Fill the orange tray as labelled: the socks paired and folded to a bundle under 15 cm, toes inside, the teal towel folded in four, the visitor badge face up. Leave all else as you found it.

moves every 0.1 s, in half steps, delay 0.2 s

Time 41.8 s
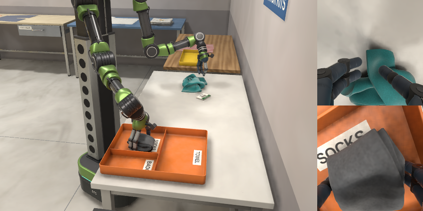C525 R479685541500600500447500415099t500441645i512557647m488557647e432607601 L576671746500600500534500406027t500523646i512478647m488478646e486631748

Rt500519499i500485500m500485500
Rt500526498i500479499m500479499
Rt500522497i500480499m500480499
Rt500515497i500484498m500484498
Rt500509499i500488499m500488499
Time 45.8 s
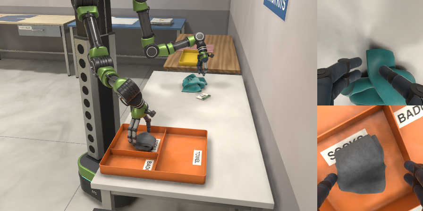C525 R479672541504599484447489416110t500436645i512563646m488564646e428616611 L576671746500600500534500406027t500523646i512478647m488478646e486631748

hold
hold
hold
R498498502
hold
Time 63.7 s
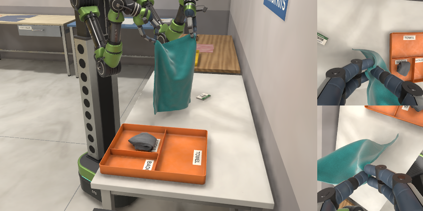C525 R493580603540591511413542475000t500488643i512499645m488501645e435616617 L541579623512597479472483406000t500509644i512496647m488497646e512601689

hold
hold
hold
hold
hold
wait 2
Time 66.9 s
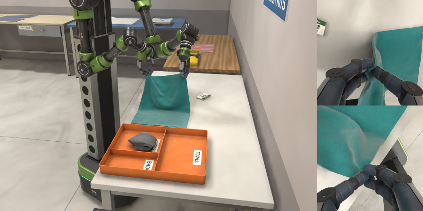C525 R481638649501599514409507460000t500489643i512500645m488495643e399632660 L534638639500600499459499409000t500509644i512496647m488497646e495623713

R518582586484494499500 L517582580500488500500
R517578582492492499500 L518580578500486498500
R517576580498492498500m500492496 L516576576500486498500
R518576576500492498500t500514493 L514576573500486498500
R516576576502492498500 L514576573500486500500
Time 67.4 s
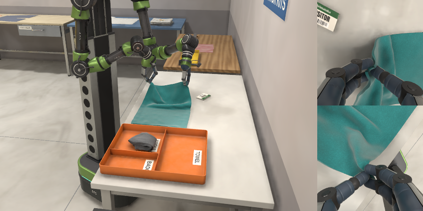C525 R486656667499600500411499455000t500490643i512500645m488496643e390631658 L538656656500600500468499405000t500509644i512496647m488497646e487629729

R516574574502492498500 L515574571500486500500
R515572571502492498500 L515572569500486500500
R514564563500492498500 L511564559500488498500
R510556552500492498500 L508556550502490498500
R508548540 L506548539502492498500
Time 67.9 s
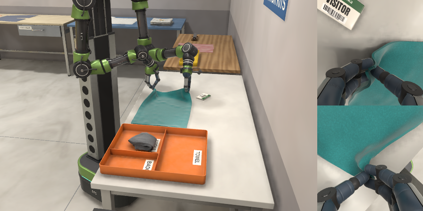C525 R490673683499600500414499449000t500490643i512500645m488496643e391631656 L542673672499600499478499402000t500509644i512496647m488497646e479632740

R505542533502494500500 L505542533500494500500
R502528523 L502528523500496500500
hold
L499502504
R498500500500500498500
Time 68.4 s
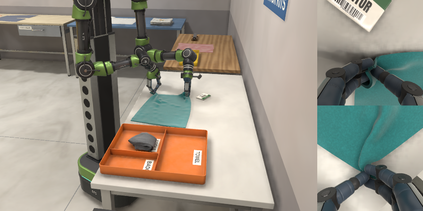C525 R491682691499600500416499445000t500490643i512500645m488496643e395632655 L544682679499600500483499401000t500509644i512496647m488497646e474632743

hold
hold
hold
hold
R489500504500492500500
R478502509500486500500
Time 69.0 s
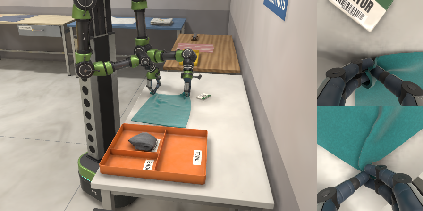C525 R491683691500600500416500445000t500490643i512500645m488496643e395632655 L544682679500600500483500401000t500509644i512496647m488497646e474632743

R470504511500480500500
R470504511500480498500
R478502509t500507496i500495496m500501499
Rt500494501i500512501m500517503
R498498502500498500500t500485503i500521501m500524503
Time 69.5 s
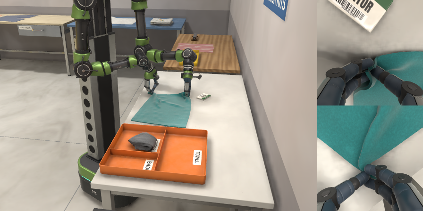C525 R487683693500600500423500436000t500490643i512500645m488496643e392631654 L544682679500600500483500401000t500509644i512496647m488497646e474632743

Rt500482504i500525501
R500496500i500518501m500517502
R498490502t500495501i500509501m500510501
R498468500i500502500
R498444498
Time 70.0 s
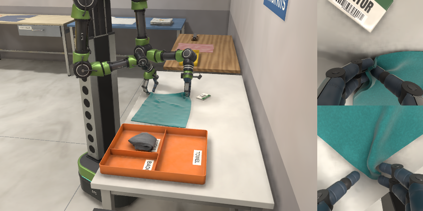C525 R486683693500600500424500435032t500473646i512524647m488521647e391631654 L544682679500600500483500401000t500509644i512496647m488497646e474632743

R505434481500498500500
R514442462500496500500
R528462428500492500500
R539480401500488500500
R546492382500486500500
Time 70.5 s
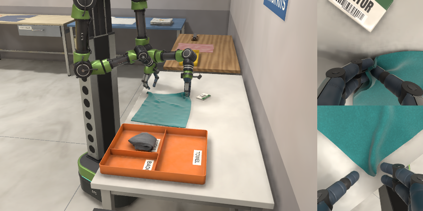C525 R488672689501600500425501434035t500473646i512525647m488525647e392631655 L544682679500600500483500401000t500509644i512496647m488497646e474632743

R549496376498486500500
R549498374498486502500
R549496374498486500500
R549496374498486500500
R549496374498486500500
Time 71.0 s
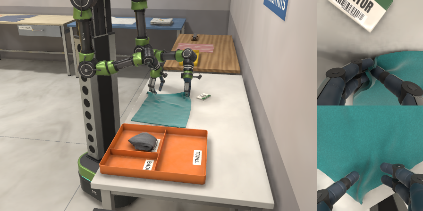C525 R498671663500600501432500427035t500473646i512525647m488525647e400632658 L544682679500600500483500401000t500509644i512496647m488497646e474632743

R549496374498486500500
R549496374500486500500
R549498374500486500500
R549498376498486500500
R546500380498486500500
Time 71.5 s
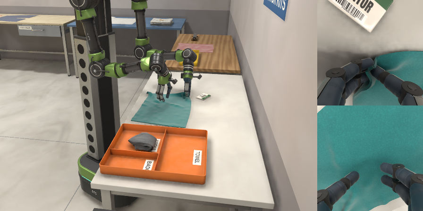C525 R509670636500600501440501420035t500473646i512525647m488525647e417631653 L544682679500600500483500401000t500509644i512496647m488497646e474632743

R545504386498486500500
R542510391498488500500
R539514397498490500500
R536518403498492500500
R536520407498492500500
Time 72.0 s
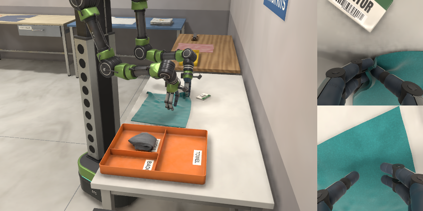C525 R519672610500600501449501414035t500473646i512525647m488525647e435625640 L544682679500600500483500401000t500509644i512496647m488497646e474632743

R535522409498490500500
R532520414500492500500
R522512441500494500500
hold
R501500494
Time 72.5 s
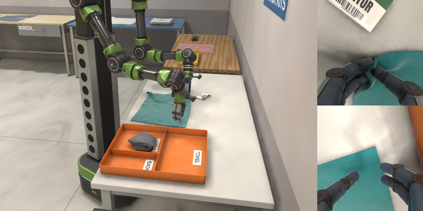C525 R527676590499600501455500411035t500473646i512525647m488525647e448614626 L544682679500600500483500401000t500509644i512496647m488497646e474632744

hold
hold
hold
R504516503498490500500 L508498487500502500500
R507532505498480498500 L516494474500504500500
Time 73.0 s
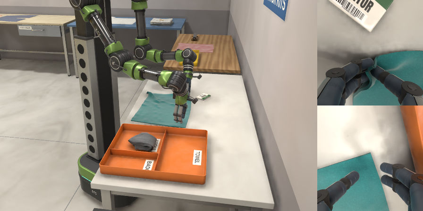C525 R528677588500600500455500411035t500473646i512525647m488525647e451611623 L543682679500600500483500401000t500509644i512496647m488497646e474632744

R509540506498476498500 L519494469500506498500
R507534505500480500500 L514494474
R503524505500488500500 L507496483
R499516504 L504496490
R497512504 L501498496498500500500
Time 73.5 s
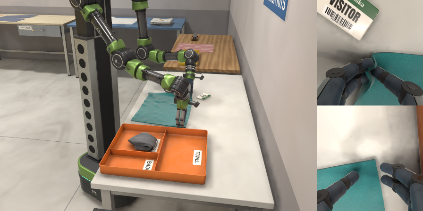C525 R529683588500600500467500406035t500473646i512525647m488525647e454608621 L547682674500600500480500402000t500509644i512496647m488497646e478632741

R498510502 L500498498
L500498498
hold
hold
Rt500504500i500496500m500495500
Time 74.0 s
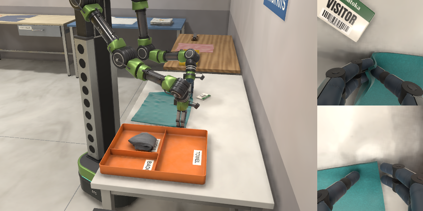C525 R530685589501600500468500405034t500474646i512525647m488525647e456606620 L547681673500600499480500402000t500509644i512496647m488497646e479632740

Rt500505500i500495500m500494500
Ri500495500
Rt500505500i500495500m500494500
R496506499t500504500i500495500m500494500
Rt500504500i500495500m500494500
Rt500504500i500495500m500494499 L498500500
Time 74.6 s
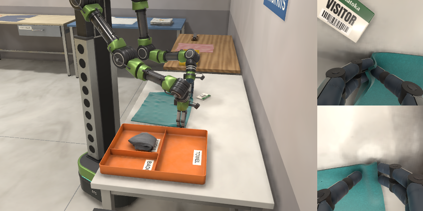C525 R530685589501600500468501405024t500479645i512520647m488519647e456606620 L547681673500600499480499402000t500509644i512496647m488497646e479632740

Rt500504501i500495500m500494500
Rt500504501i500495500m500494500
Rt500504500i500495500m500495500
Rt500505500i500495500m500494500
Rt500505500i500495500m500494500
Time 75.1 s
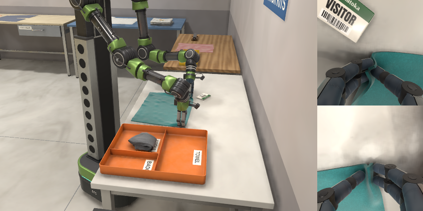C525 R530685588501600500468501405011t500484645i512512647m488511647e456606620 L547682673500600499480500402000t500509644i512496647m488497646e479632740

Ri500495500m500494500
Rt500499500i500494499m500494499
Ri500494500m500494499
Ri500494500
Rt500505498i500497498m500495497
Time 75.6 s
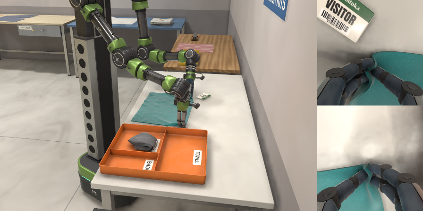C525 R530685588501600500468500405002t500487646i512507647m488505648e456606620 L547682673500600499480500402000t500509644i512496647m488497646e479632740

Rt500513495i500491495m500489494
Rt500521491i500486492m500484491
Rt500522490i500485492m500482491
Rt500520490
hold
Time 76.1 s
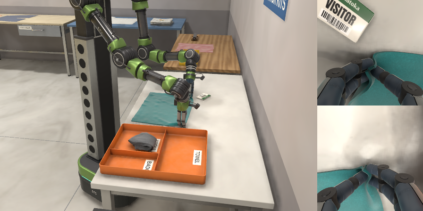C525 R530686588501600500468500405000t500489644i512503646m488503647e456606620 L547682673500600499480499402000t500509644i512496647m488497646e479632740

hold
R484482512500502502500 L493484507500504500500
R470460521500504502500 L486468512502506500500
R461442530498506500500 L479456517502508500500
R456434531496506497500 L472450520502508500500
R450434530494506497500 L465448518500508500500
R445434525493506495500 L457446517500510500500
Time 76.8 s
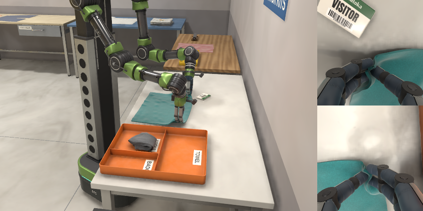C525 R526679592501600499466500406000t500489644i512502646m488502647e450612625 L545677675500600500477500403000t500509644i512496647m488497646e478632740

R440436522489506492500 L447444516500510502500
R434438522488508488500 L439442516502510502500
R430442521486508488500 L433444515500510502500
R428450521484508489500 L428452517500510500500
R423464522485508493500 L424464518500512500500
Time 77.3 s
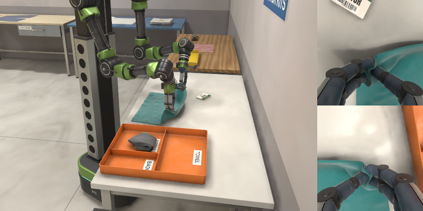C525 R514665597507599492462495408000t500489644i512502646m488503647e436623634 L535664679500600500470500405000t500509644i512496647m488497646e473632744

R421478522486508498500 L422478520502512500500
R417496523488508500500 L419496521502514502500
R418510521 L418512521500512502500
R418526521498504502500 L418526521500512502500
R420536519504502499500 L419536521500510500500
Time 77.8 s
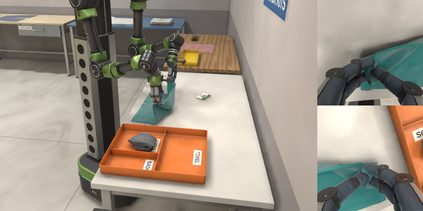C525 R497660601510598481456487411000t500489644i512502646m488503647e420630645 L518659683500600501461501408000t500509644i512496647m488497646e464632751

R422544520509500497500 L424544520500508500500
R426550518513498494500 L426550518500506500500
R428554517515498492500 L428554519500506500500
R433552515517498493500 L432552517500506500500
R452536510513498496500 L453536513
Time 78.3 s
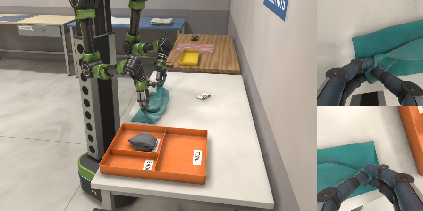C525 R480668605512598485456492411000t500489644i512502646m488503647e406632655 L501668687500600501456501410000t500509644i512496647m488497646e454629764

R475518506 L476518508
hold
hold
hold
hold
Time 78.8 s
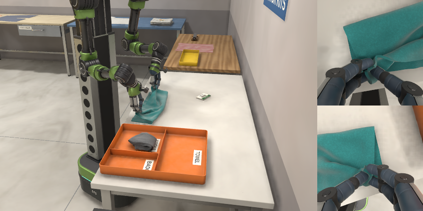C525 R473675607515599492456500410000t500489644i512502646m488502647e401632660 L494674689500600501454501411000t500509644i512496647m488497646e450626773

hold
R523476498499500496500 L520478499
R548456494497500493500 L543458495498500500500
R566440491495500491500 L564442492
R571438489497500491500 L568440493
R571438489497500491500 L568442495
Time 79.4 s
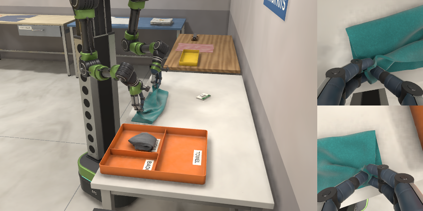C525 R476671607516598491456500410000t500489644i512502646m488502647e403632659 L497671689500600500454500411000t500509644i512496647m488497646e451627770

R571442489 L568446495
R568456491 L568458493
R566470491502498502500 L566474491
R559490489503498507500 L560494490
R546506491505500509500 L548508492
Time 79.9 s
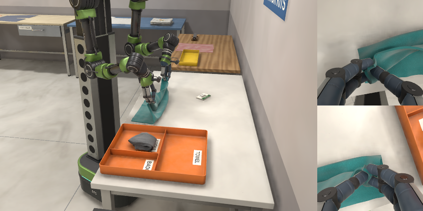C525 R492659604521597490456500410000t500489644i512502646m488502647e412631650 L512659687500600499454500411000t500509644i512496647m488497646e458631756

R511524498 L514524498
R475534506503500505500 L481534505500500500500
R447542512501500504500 L453542513
R439546514503500505500 L443546513
R441548515503500507500 L443548513
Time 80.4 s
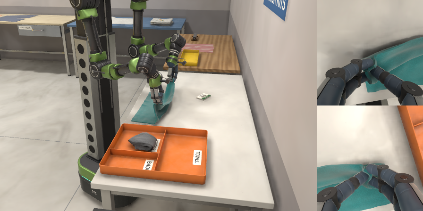C525 R499661602516598492457500410000t500489644i512502646m488502647e419630645 L520661685500600500454500411000t500509644i512496647m488497646e463632752

R445550513506500511500 L445550511
R447550512506500515500 L447552514
R447550512508500515500 L445552513
R447550514508500515500 L445552513
R449548512506500515500 L447546514
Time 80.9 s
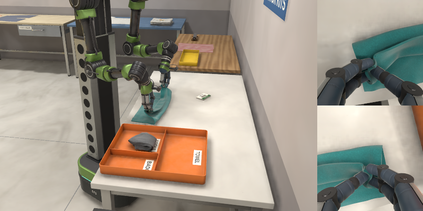C525 R486672605510599496457500410000t500489644i512502646m488502647e412631650 L508672688500600500454500411000t500509644i512496647m488497646e454629761

R464534508504500511500 L464532510
hold
hold
L498500500
hold
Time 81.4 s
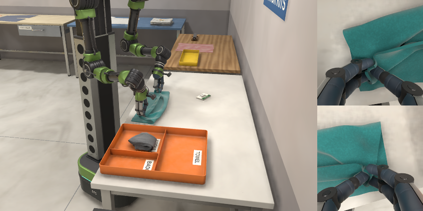C525 R477681607501600500457500410000t500489644i512502646m488502647e409632653 L499681690500600500454500411000t500509644i512496647m488497646e449626769

hold
hold
hold
R491498503496502485500 L493500503496500487500
R485500504493502468500 L487500504494502473500
R479500507491502458500 L479500507492502462500
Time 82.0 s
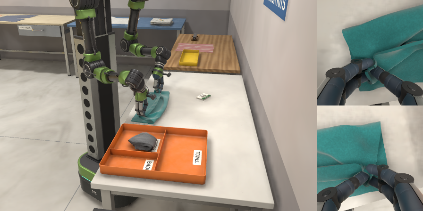C525 R477681607500600500457500410000t500489644i512502646m488502647e409632652 L499681690500600500454500411000t500509644i512496647m488497646e449626769

R478498509489500454500 L477498506492500460500
R479500507489500456500 L479500507490500460500
R481500505490500460500t500519491i500487493m500484491 L483500503492500462500
R485500504493500470500t500511495i500495496m500493495 L487498504492500472500t500490495i500507495m500506496
R489498502495500481500t500496500i500511500m500510499 L489496502495500483500t500506500i500491499m500490499
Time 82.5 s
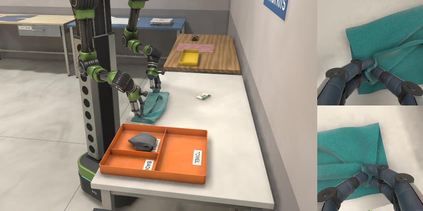C525 R474681608528596494457506410000t500489644i512502646m488502647e399632664 L496681691524597495454507411000t500509644i512496647m488497646e449621784

R492498501t500485501i500522501m500522500 L489496502t500517501i500480500m500479500
R489498502t500482502i500523501m500523500 L489498502t500520502i500479500m500478500
R489498502 L489498502m500484501
R489498502t500495500i500507500m500507500 L489498502t500506501i500493501m500493501
R491496503 L491496503i500498500
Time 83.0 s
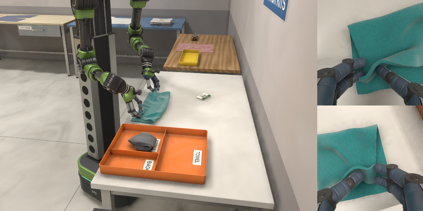C525 R472680608541591490458509410025t500478645i512519647m488519646e395631671 L494680691536593492455510411024t500522645i512481646m488481646e456618793

R491492503500500502500 L491492503500500502500
R487474504498502510500 L488474502501500508500
R483456505497504520500 L483456503504502515500
R482440509495504528500 L487440504505502519500
R488436514497504530500t500495500i500505500m500505500 L500438502506502523500t500504500i500496501m500496500
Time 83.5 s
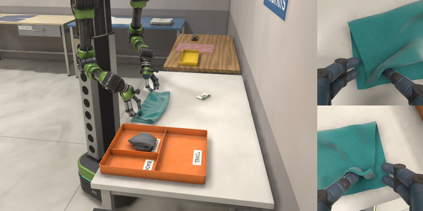C525 R470679609540591490458508410037t500473645i512526647m488526646e395631672 L492679692535593492455509411037t500528646i512474646m488474647e457617795

R502448527498500526500t500493500i500507500m500507500 L533448495506504525500t500512500i500487501m500488500
R516464539501496518500i500506500 L570464491506506523500t500520500i500479500m500480500
R528480551504490513500 L606478485506508523500t500525500i500474500m500475500
R535486556505488507500 L624486484507510521500t500521499i500478499m500478499
R539490561505488507500 L634490484507510521500t500513499m500486499
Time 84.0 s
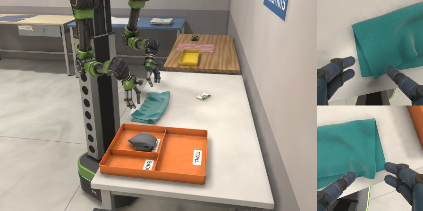C525 R469667613522597487456498410048t500467645i512532647m488532646e394631669 L495668692519598495452505413057t500538646i512464647m488464647e448621783

R541492561505488505500 L634492486507510519500
R539496559505488507500 L626496486506508515500t500502500
R534502554507490507500 L615502489504508511500
R530508550505490507500 L603508489503506507500
R527510545505492507500 L595514489503506505500
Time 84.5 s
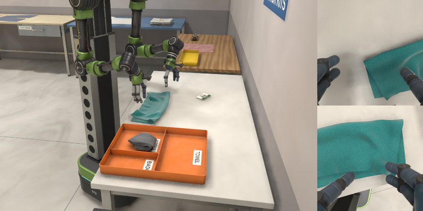C525 R477665626517598492464498407050t500466645i512533647m488533646e395632665 L522666688503600498445500416099t500559645i512442646m488442646e462631752

R525514543505492509500 L587518490502506502500
R523516542505494509500 L585522490502506500500
R526518541505494509500 L583522489500508498500
R526516541503494509500 L584522492500508498500
R526516541502494511500 L583520491
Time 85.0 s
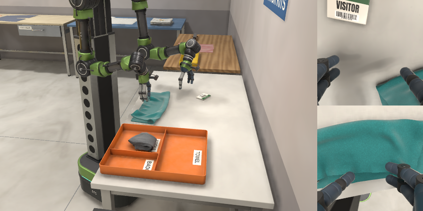C525 R483668636510599496470499404050t500466645i512533647m488533646e398632661 L543669685499600500441499419100t500559645i512442646m488442646e480631740

R526516541502494511500 L583522491500506498500
R523518542505492509500 L583522489500506498500
R522516538505494509500 L579520491500506498500
R516510527 L554512493
R508504513502498502500 L527504498498502500500
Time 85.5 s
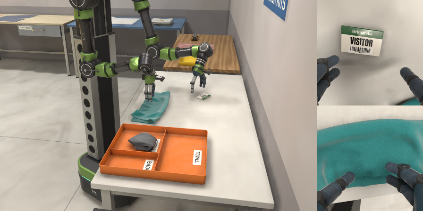C525 R489672645503600498475499403050t500466645i512533647m488533646e404632658 L562674683499600500437500422100t500559645i512442646m488442646e496628734

hold
hold
L496498499500500498500
hold
hold
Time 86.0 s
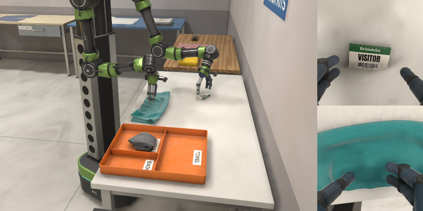C525 R491673648500600500477500403050t500466645i512533647m488533646e406632657 L569676682499600499435499424100t500559645i512442646m488442646e502626731

hold
hold
R500520500 L500514500
R502540500 L502530498500502500500
R504552501 L505540497
